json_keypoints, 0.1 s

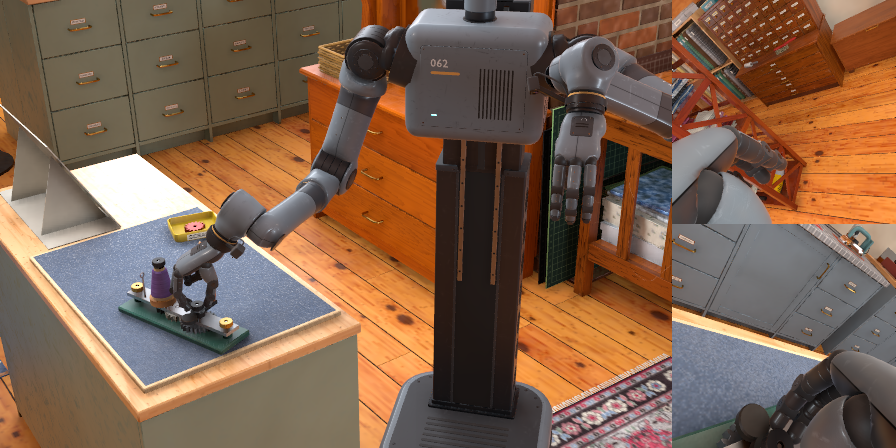R 474 -502 84, 0 0 -100, 30 -95 0, 23, tips 13 27 124, 25 66 125, 6 66 125, -14 43 56. L 556 214 430, 0 1 -100, -100 1 0, 96, tips 17 13 122, 29 -106 123, 6 -107 125, -18 -107 121. Base. Camera 1976 252 1094, -85 -26 -45, -27 96 -3
{"right": {"points": [473.8, -502.5, 203.6, 467.9, -481.9, 83.6, 480.8, -522.6, 83.6], "thumb": [13.1, 26.6, 123.6], "index": [25.2, 66.0, 124.6], "middle": [5.6, 65.5, 124.7], "ring": [-13.6, 43.1, 56.0]}, "left": {"points": [556.4, 213.2, 549.9, 498.1, 214.7, 430.1, 614.1, 213.8, 429.8], "thumb": [16.9, 12.7, 122.0], "index": [29.1, -106.0, 123.5], "middle": [5.6, -106.9, 124.6], "ring": [-18.0, -107.0, 121.0]}, "base": [0.0, 0.0, 0.000]}

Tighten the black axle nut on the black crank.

{"right": {"points": [473.7, -502.2, 203.4, 465.7, -474.9, 83.5, 482.6, -528.7, 83.4], "thumb": [16.1, 17.6, 123.6], "index": [26.2, 76.0, 124.7], "middle": [5.6, 73.5, 124.7], "ring": [-13.6, 42.1, 61.1]}, "left": {"points": [556.4, 213.2, 549.9, 498.1, 214.8, 430.1, 614.1, 213.9, 429.8]}}
